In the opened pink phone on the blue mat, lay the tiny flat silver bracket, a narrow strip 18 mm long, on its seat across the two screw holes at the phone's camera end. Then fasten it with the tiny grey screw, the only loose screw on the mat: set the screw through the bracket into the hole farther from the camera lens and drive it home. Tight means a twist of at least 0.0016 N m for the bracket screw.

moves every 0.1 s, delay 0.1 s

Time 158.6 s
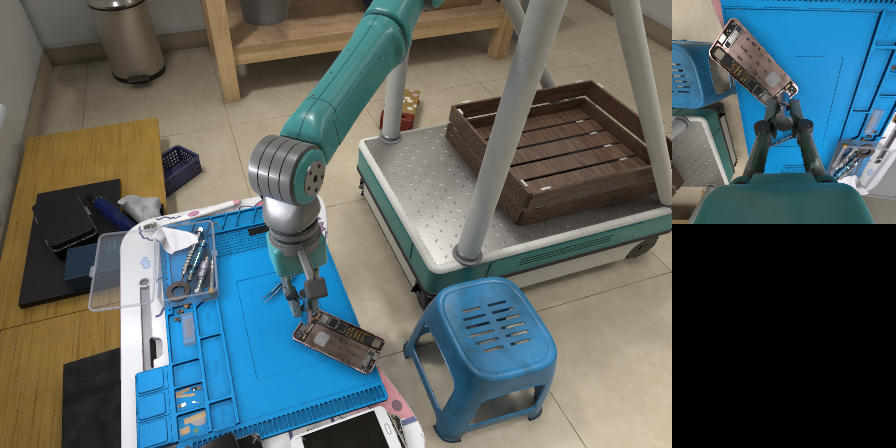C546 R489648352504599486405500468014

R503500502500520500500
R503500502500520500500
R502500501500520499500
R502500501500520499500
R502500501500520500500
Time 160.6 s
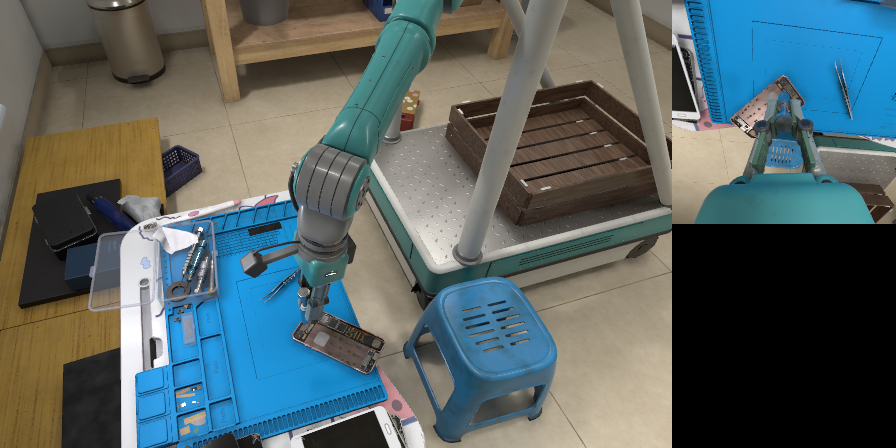C546 R492648351486599494460500592014

R501500500500520499500
R501500500500520500500
R501500500500520500500
R501500500500520500500
R500499500500520500500
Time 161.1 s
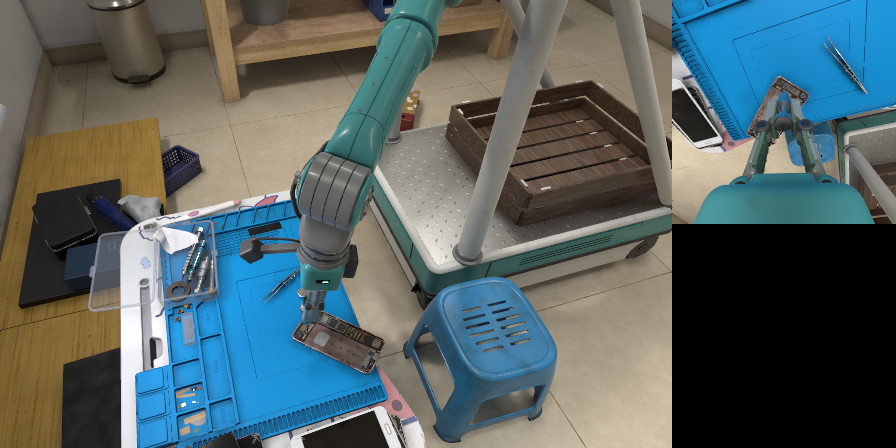C546 R492648350485599500496500600014

R500499500499520500500
R501499500499520500500
R501499500500519500500
R500499499500518500500
R500499500500511500500
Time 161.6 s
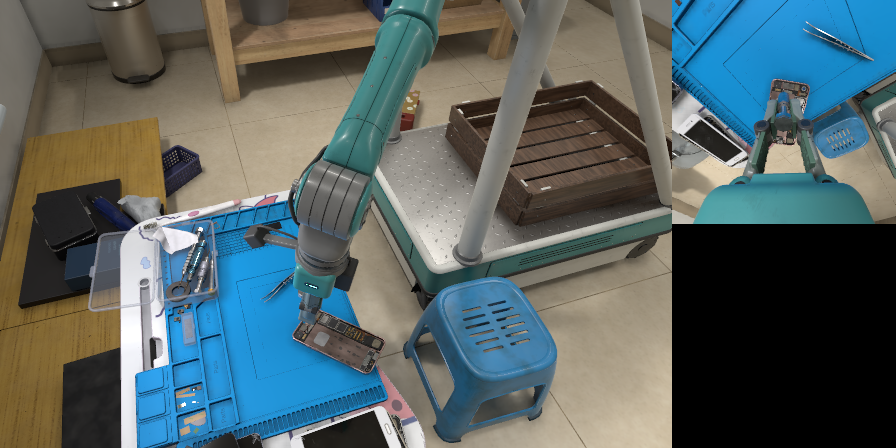C546 R492648350486599505532500595014

R501499501500504500500
hold
hold
R500497501
R500495501500496499500
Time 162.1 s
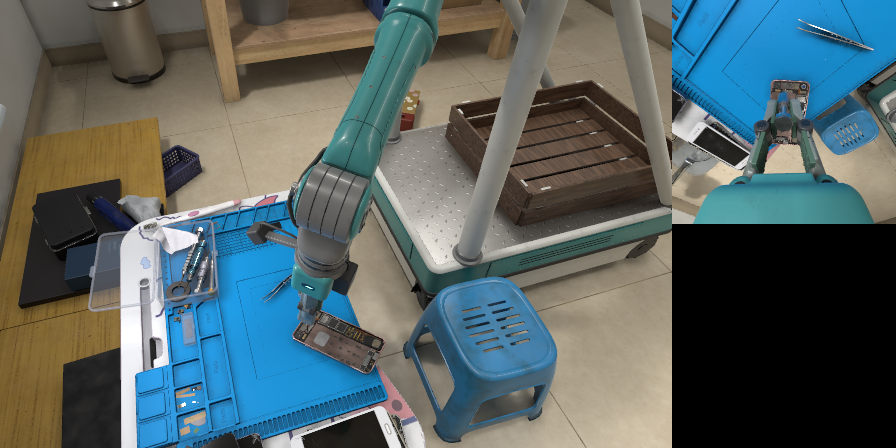C546 R492648349486599506539500592014

R501495502500479500500
R501497503500461500500
R501499504499453500500
R500498504499451500500
R499499504500451500500
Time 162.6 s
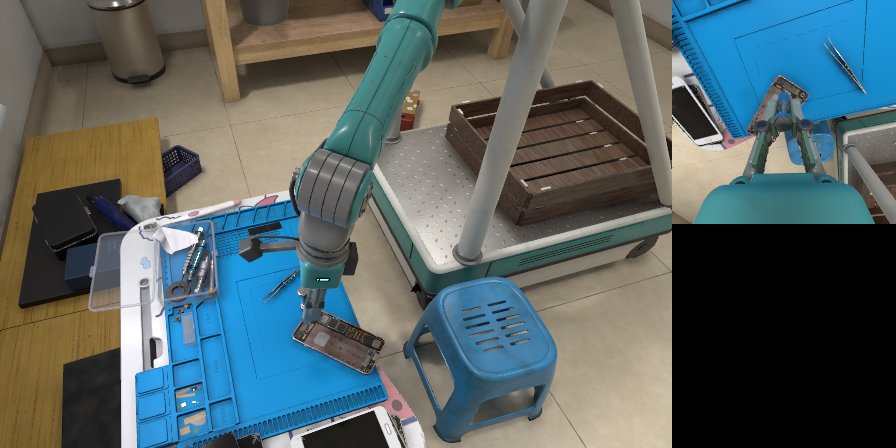C546 R492647351486599497482500598014

R498498503500451500500
R498498503500451500500
R498498503500451500500
R497499503500451500500
R497499502500451500500
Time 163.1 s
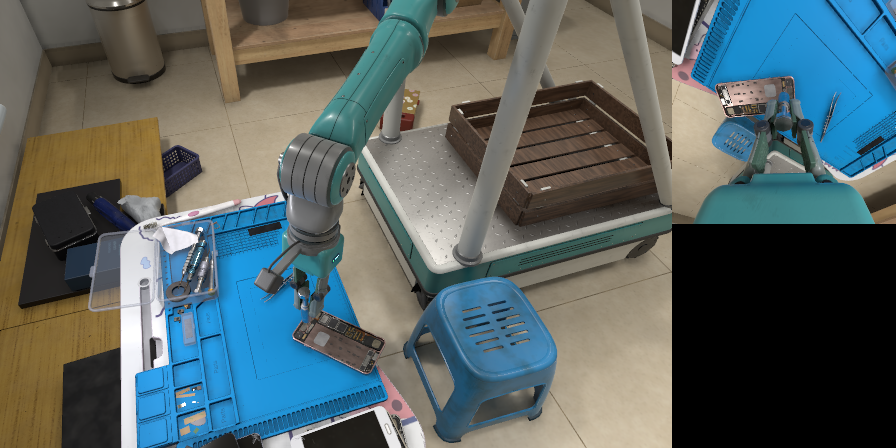C546 R491647352494599487411500545014

R498498501500451500500
R497498501500451500500
R497499500500451500500
R497498499500450500500
R498498499500450500500
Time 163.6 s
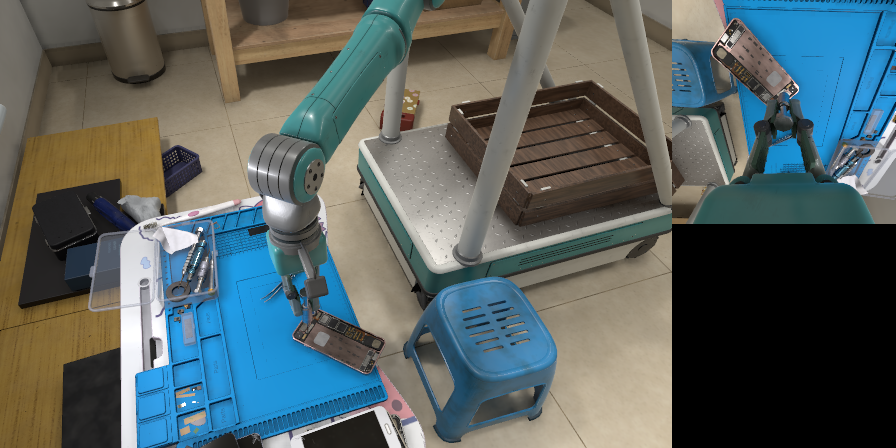C546 R489648352506599487410500456014

R498498499500454500500
R499498499500472500500
R500498500499490500500
hold
hold
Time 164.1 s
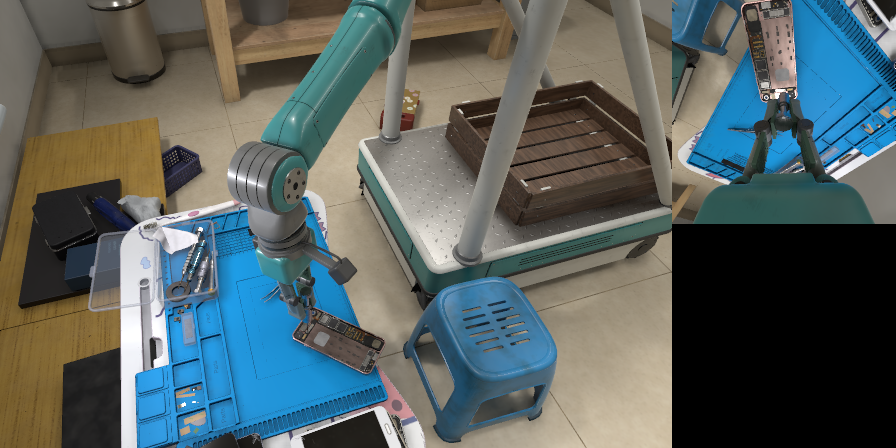C546 R488648351512599492446500416014

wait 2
R500499500
R500500500
R500500501
hold
R501499501
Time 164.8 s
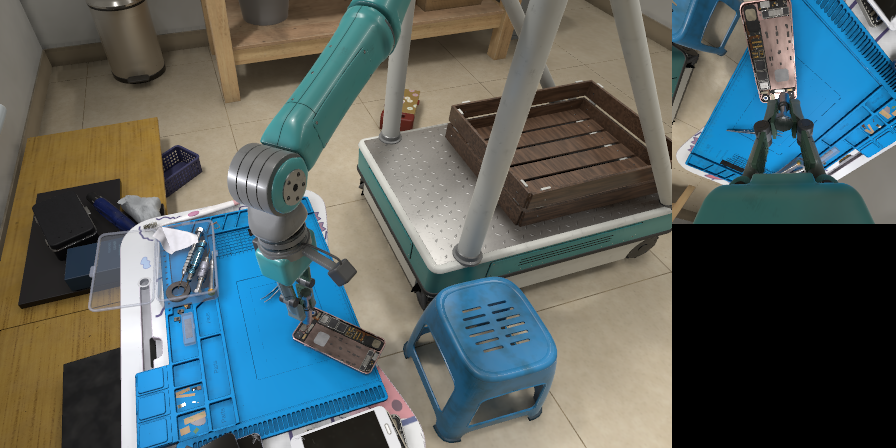C546 R488648351512599492446500416014

hold
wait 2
R501500501500501500500
R501500501500508500500
R501500502500516500500
R502500503500519500500
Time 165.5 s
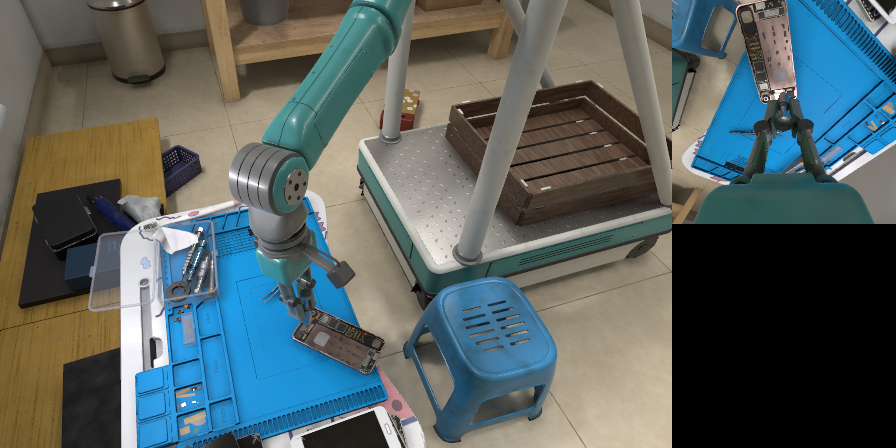C546 R488648351512599491439500421014

R502500502500520500500
R502500502500520500500
R502500502500520500500
R502500502500520500500
R502500502500520500500
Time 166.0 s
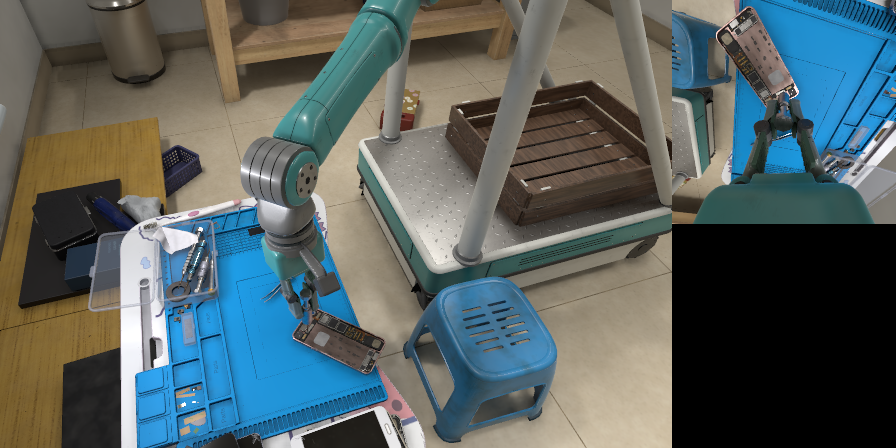C546 R489648352507599487414500448014

R502500502500520500500
R502500502500520500500
R501500502500520500500
R501500502500520500500
R502500501501520500500
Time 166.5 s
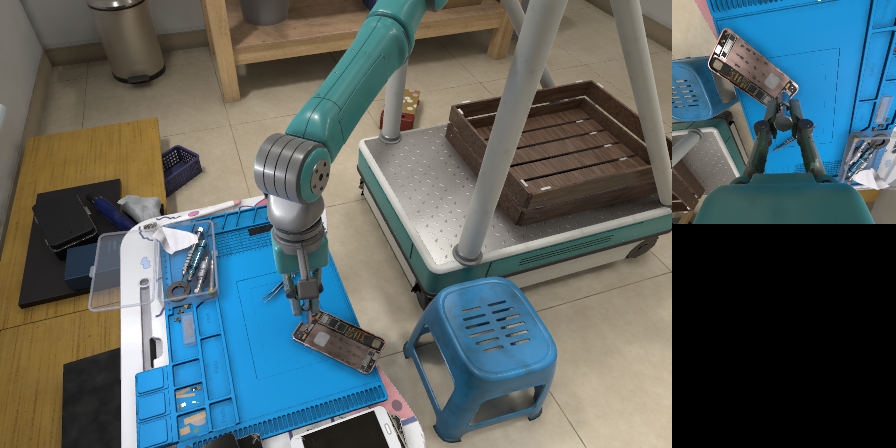C546 R489648352503599485402500479014

R502500501501520500500
R502500501500520500500
R502500501499520500500
R502500501500520500500
R502500501500520500500
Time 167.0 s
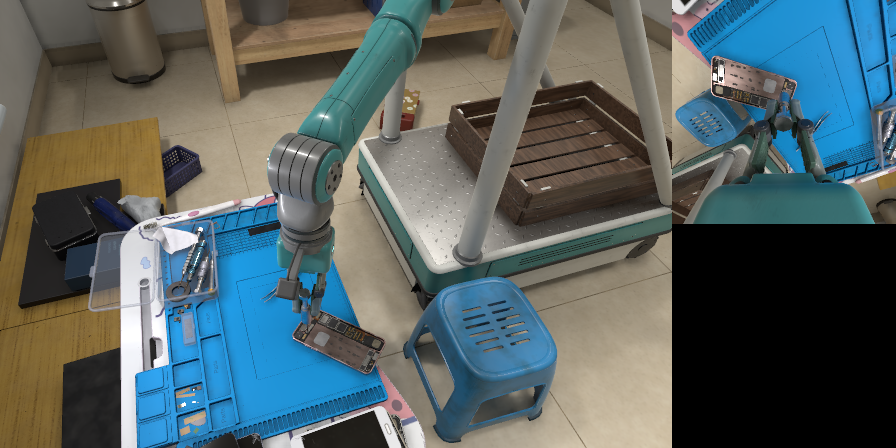C546 R490648352497599486402500520014

R502500501500520500500
R502500501500520500500
R502500500500520500500
R502500500500520500500
R501500500500520500500
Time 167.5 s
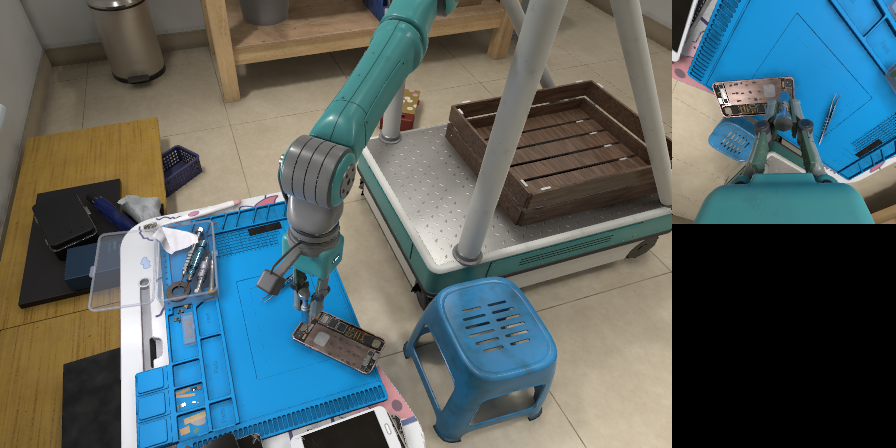C546 R491648352491599488416499554014

R501500500500520499500
R501500500500520500500
R501500500500520500500
R502500500500520500500
R502500500500520500500
